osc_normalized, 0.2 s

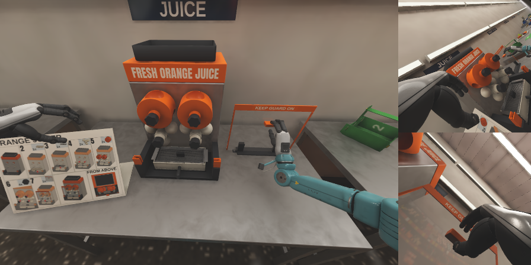R 675 -310 218, 100 0 -3, 3 0 100, 32, tips 15 23 124, 23 70 125, 6 71 125. L 462 410 344, 45 -35 -82, -65 50 -57, 54, tips 15 -13 125, 23 -81 125, 6 -81 126. Base. Head 3 39. Camera 165 4 593, 77 4 -63, 5 -100 0

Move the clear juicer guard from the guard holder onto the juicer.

[0.092, -0.001, -0.006, 0.000, 0.000, 0.000, 0.32, 0.000, 0.000, 0.000, 0.000, 0.000, 0.000, 0.000, 0.000, 0.000, 0.000, 0.000, 0.000, 0.000, 0.000, 0.000, -0.12, 0.000, 0.000, 0.000, 0.000, 0.000, 0.000, 0.000, 0.000, 0.000, 0.000, 0.000, 0.000, 0.000, 0.000]
